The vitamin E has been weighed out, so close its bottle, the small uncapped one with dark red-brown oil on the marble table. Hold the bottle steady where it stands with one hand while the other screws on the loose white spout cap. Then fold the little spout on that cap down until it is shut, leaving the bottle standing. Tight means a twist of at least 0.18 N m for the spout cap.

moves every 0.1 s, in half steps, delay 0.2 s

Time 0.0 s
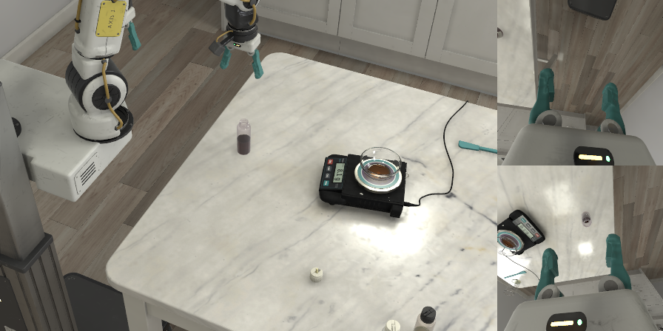C544 R498744581500600500409500541072e439653545 L424747612500600500409500541072e362655585

R498498498 L498498498
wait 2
Le504500491
R502500487500496500476 L504502497499494494500
R512508465500490500500 L521506492495484487500
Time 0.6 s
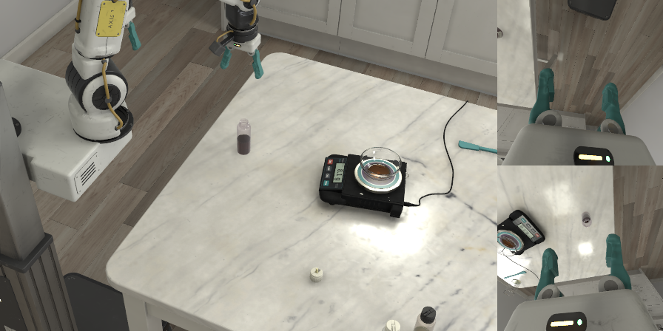C544 R498744581500600500409500541072e439653545 L424747612500600500409500541072e362655585

R526518436500482500500 L540514488489470476500
R539528407500474500500 L562522482483456463500
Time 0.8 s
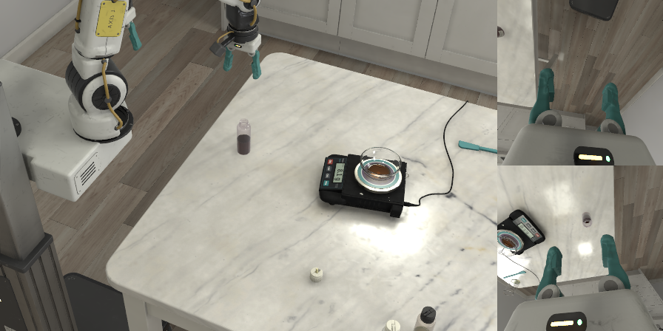C544 R499744579500600500408500540049e439653545 L425748612502600499408502539072e363655584

R548536389500468498500 L573530478475448456500
R548540383500464498500 L577532477469444455500
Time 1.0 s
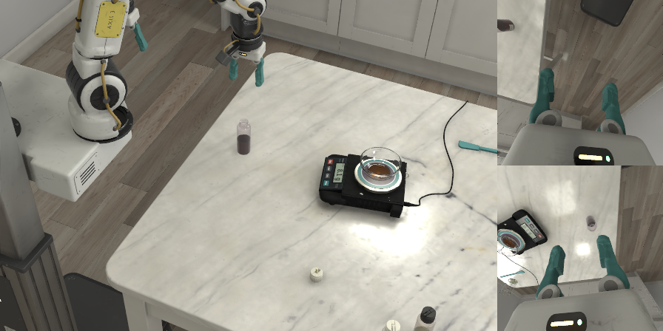C544 R501746575500600500407500536048e441653544 L428749611508600497406508532072e364655584

R549542385500462498500 L575534479465446456500
R549544385500462500500 L572538482461448457500
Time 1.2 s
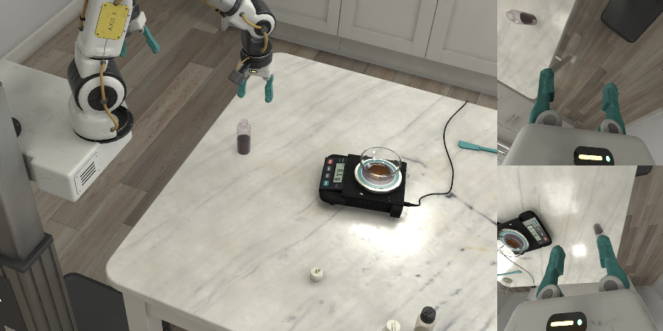C544 R506749564500600500403500526048e444654543 L435752610523597492404524514072e366656586

R548548389500462500500 L566540483457450459500
R546548393500464498500 L560540484456454462500e508552606
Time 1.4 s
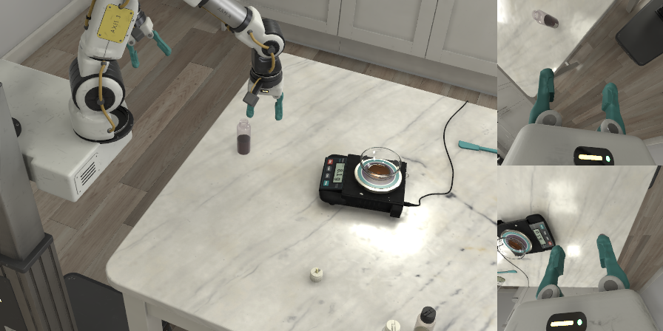C544 R513755550500600500400500510048e448656542 L445756607542590486410541488072e368658589

R544550400500464498500 L556540485454458464500e495576633
R541550405500464498500 L552538486453464466500e495592629
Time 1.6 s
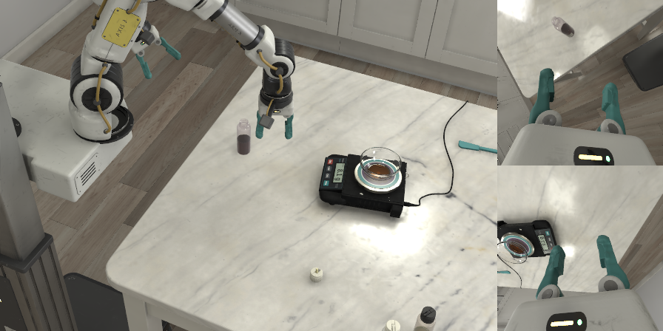C544 R518760539499600501400499497048e455658540 L452761605556581482419549467072e370661596

R539552407500464498500 L549534488451468467500e514588591
R541556405499462496500 L549540490449468467500e536588558
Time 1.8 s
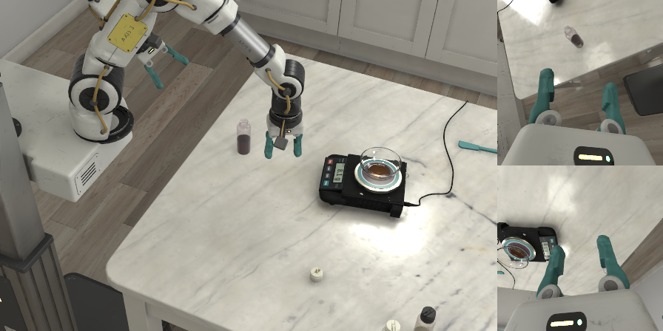C544 R522765530499600501401499485048e461662537 L458766604567571479431551449072e371668608

R543564398500460498500 L553550488443468466500
R545572397498456498500 L553558488436472466500
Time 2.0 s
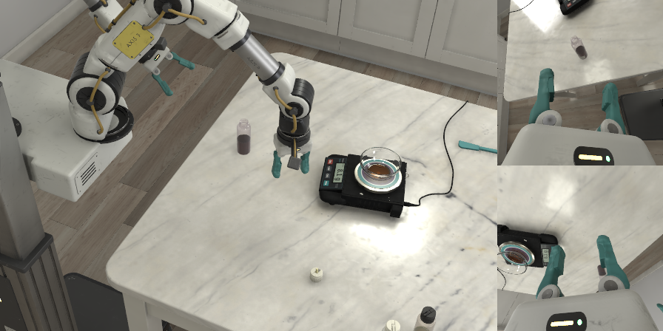C544 R526770521499600501404499473048e466666533 L462769603577559475442548434072e371677618

R544576402498456498500 L549560488434476464500
R540578411500456498500 L543560490434482466500
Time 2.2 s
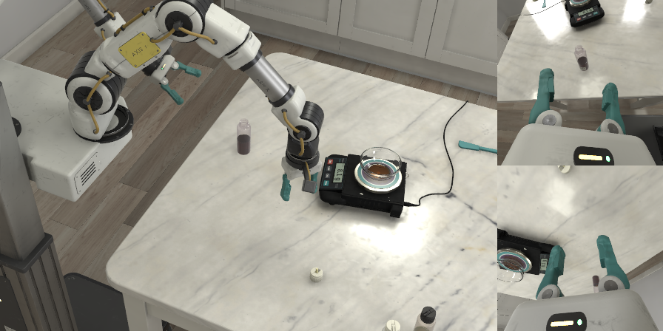C544 R531777511499600501409499460048e472672527 L468775601585545473454539420072e375686623

R535576418500458498500 L537558489439486469500
R526560436499466496500 L525546491450492475500e493642507
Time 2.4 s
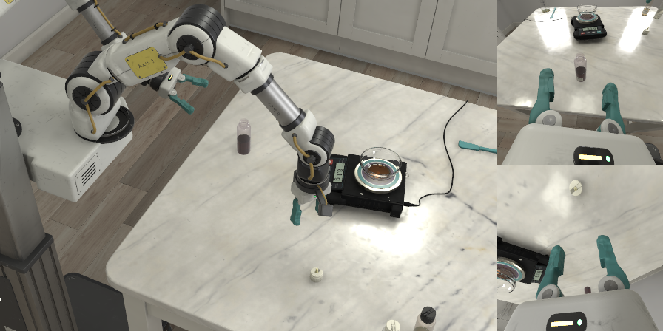C544 R535783504499600500414499449048e478679522 L472779601590533472462529412072e378701629

R518542458499478496500 L515532493466496484500e480610504
R508520480500488498500 L506514501482498489500e484566501
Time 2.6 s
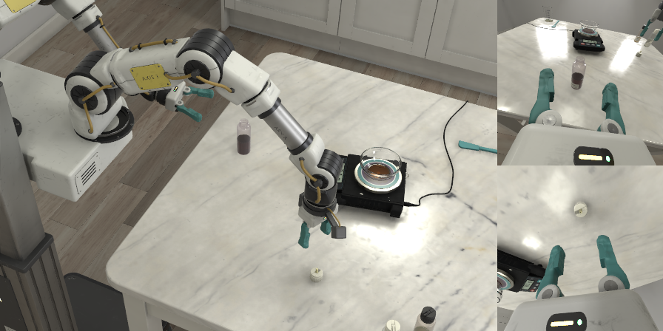C544 R539792494499600500424499435048e482688515 L477787600595514471470509405072e379716631

Le494526499
R500498500 L498498500
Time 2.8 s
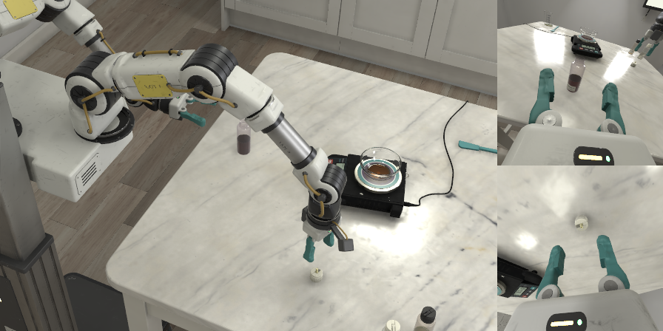C544 R541796490499600500429500430048e483694512 L479790599595507471471501404072e377728631

hold
L498498498
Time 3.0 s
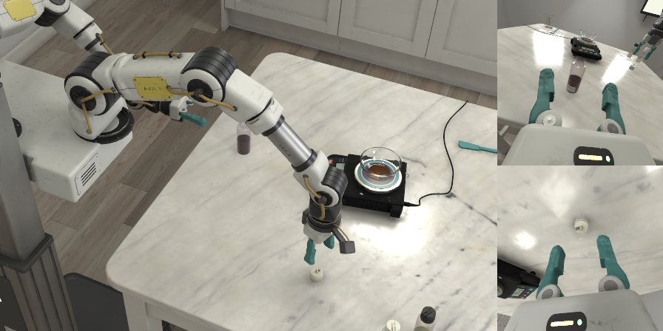C544 R541797490499600500429500429048e483696512 L479790599596505471471500404072e377731631

R498498498
hold
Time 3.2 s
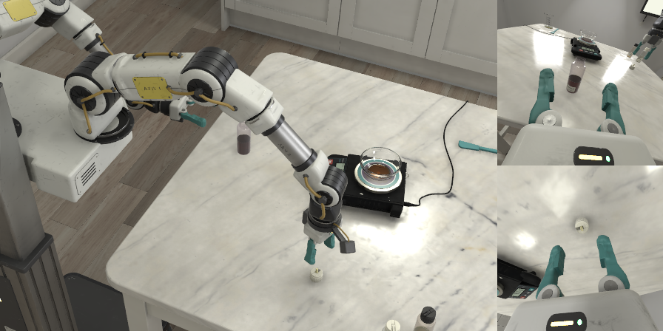C544 R541797490500600500429500429048e483696512 L479790599596505471471500404072e377731631

R496496499 L494496499
R494494499
hold
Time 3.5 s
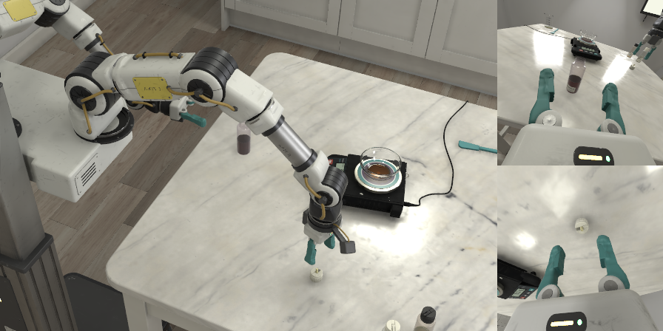C544 R541797490500600500429500429048e483696512 L479790599596505471471500404072e377731631

hold
hold
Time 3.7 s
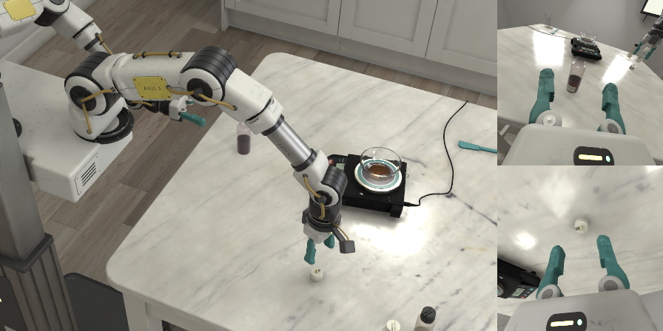C544 R541796490500600500429500429048e483695512 L478790599596505471471500404072e376731631

R498516498
R497534496
R497554494
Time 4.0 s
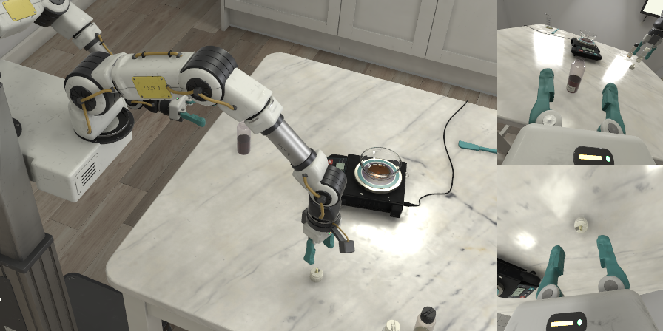C544 R541796490500600500429500429048e483695512 L478790599596505471471500404072e376731631

R497562494
R497562496
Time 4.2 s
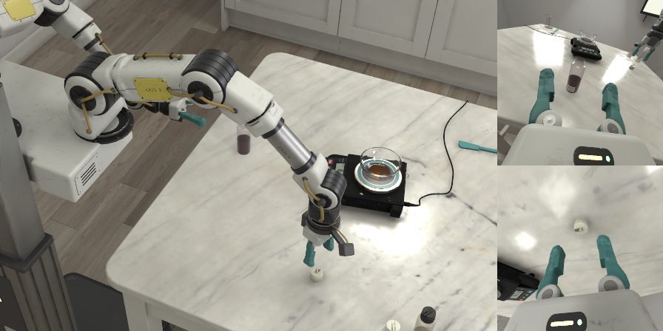C544 R541799490500600500429500429048e484698511 L478790599596505471471500404072e376731631

R495554497
R496538499
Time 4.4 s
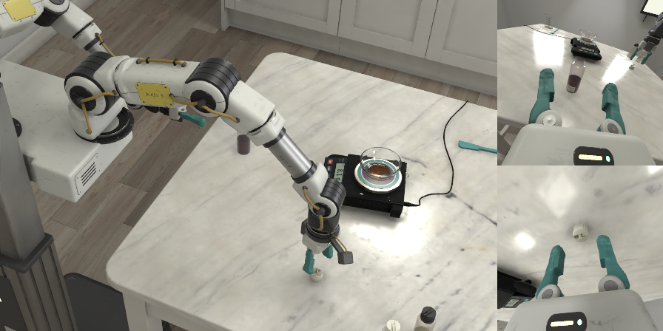C544 R541806489499600500429500429048e485702510 L478790599596505471471500404072e376731631

R498524498500500498471
hold
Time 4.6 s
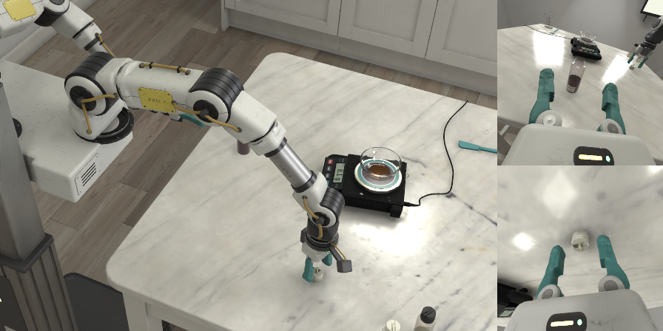C544 R541812489499600500429500429048e486707510 L478790599596505471471500404072e376731631

R498502498
hold
